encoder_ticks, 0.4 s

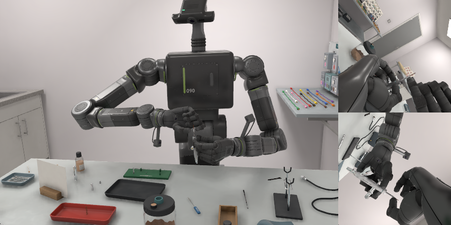R joints 41 54 -62 129 -8 -11 -20, 438 -41 209, 94 34 -1, -34 94 6, 6, tips 18 32 107, 18 62 108, 6 44 74, -10 40 66, -22 39 59. L joints 16 16 -28 102 98 -32 28, 438 -50 173, -18 -97 18, -98 18 1, 0, tips 18 -35 106, 19 -54 108, 7 -45 63, -10 -43 56, -22 -42 51. Torso joints 369. Base. Camera 1378 -68 502, -97 -5 -24, -4 100 -4
2518,2657,1339,3515,1959,1925,1826,6,18,32,107,18,62,108,6,44,74,-10,40,66,-22,39,59,2229,2226,1730,3208,3164,1682,2369,0,18,-35,106,19,-54,108,7,-45,63,-10,-43,56,-22,-42,51,369,0,0,2048

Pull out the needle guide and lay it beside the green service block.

2528,2650,1334,3504,1963,1928,1826,5,17,34,107,18,60,108,6,44,75,-10,40,66,-21,39,59,2230,2226,1729,3208,3164,1682,2369,0,21,-55,95,24,-34,90,7,-45,63,-10,-42,57,-22,-42,51,369,0,0,2048
